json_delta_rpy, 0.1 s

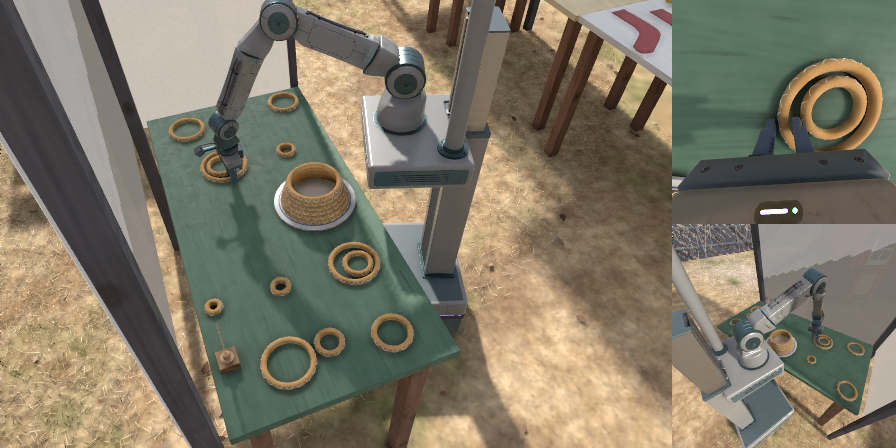R 603 30 21, 6 -10 -99, 45 -88 11, 24. Base. Camera 293 1309 1207, -2 -66 -75, -100 3 0

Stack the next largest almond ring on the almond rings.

{"arm": {"position": {"x": -0.5, "y": 0.9, "z": -1.8}}}
